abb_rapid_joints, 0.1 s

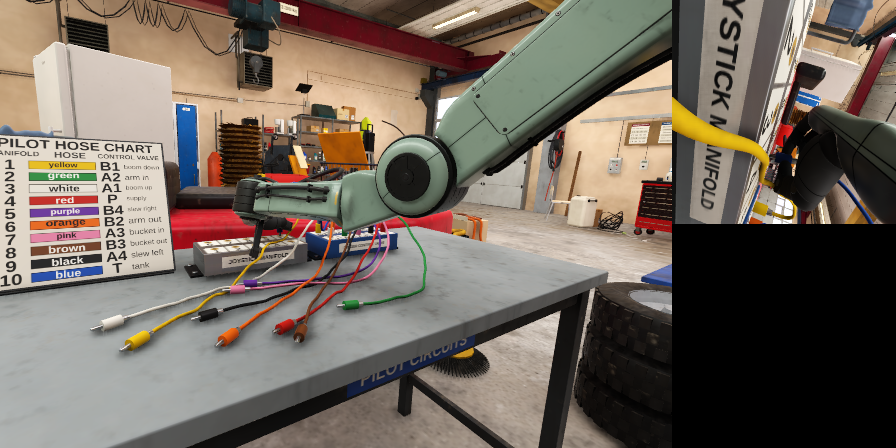R joints -10 42 45 -73 -50 8, 871 -72 930, 20 -91 -37, 98 19 6, 1, tips 20 41 128, 25 69 130, 8 54 76, -14 51 67. Torso joints 650. Camera 133 435 1100, 71 -68 -18, -69 -73 4
MoveAbsJ [-9.6,41.7,44.5,-73.3,-49.5,8.2], vmax, fine, tool0;
g_MoveTo 0.7;
Set_thumb [20.0,41.3,127.7];
Set_index [24.7,68.5,130.0];
Set_middle [7.8,53.8,75.9];
Set_ring [-13.5,51.4,67.5];
Set_torso [649.8];

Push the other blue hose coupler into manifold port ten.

MoveAbsJ [-9.5,41.7,44.1,-73.4,-49.4,8.5], vmax, fine, tool0;
g_MoveTo 0.0;
Set_thumb [24.7,62.2,116.7];
Set_index [28.6,49.2,118.1];
Set_middle [7.8,53.7,75.9];
Set_ring [-13.5,51.4,67.4];
